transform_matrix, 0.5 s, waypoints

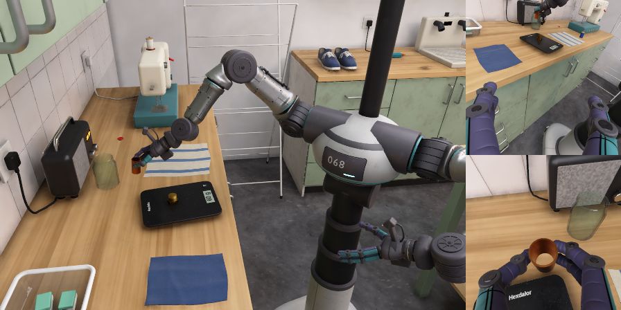R 381 -489 137, 57 -60 -56, -72 -69 0, 17, tips 0 -14 95, 8 13 96, -8 15 96. L 332 120 163, -4 -93 -36, -99 0 10, 83, tips 0 50 96, 8 -49 97, -8 -49 97. Camera 898 252 671, -68 -53 -51, -61 79 0
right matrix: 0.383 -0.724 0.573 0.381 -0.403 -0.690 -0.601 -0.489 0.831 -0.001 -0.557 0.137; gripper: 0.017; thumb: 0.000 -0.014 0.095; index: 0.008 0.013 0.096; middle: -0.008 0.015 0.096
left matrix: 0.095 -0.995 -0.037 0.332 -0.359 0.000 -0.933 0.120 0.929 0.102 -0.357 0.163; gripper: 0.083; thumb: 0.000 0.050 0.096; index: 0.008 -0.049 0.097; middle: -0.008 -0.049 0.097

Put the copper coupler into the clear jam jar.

right matrix: 0.357 -0.765 0.537 0.388 -0.424 -0.645 -0.636 -0.600 0.833 -0.001 -0.554 0.153; gripper: 0.003; thumb: 0.000 0.001 0.088; index: 0.008 0.001 0.091; middle: -0.008 0.002 0.092
left matrix: 0.094 -0.995 -0.037 0.332 -0.359 0.000 -0.933 0.120 0.929 0.101 -0.357 0.162
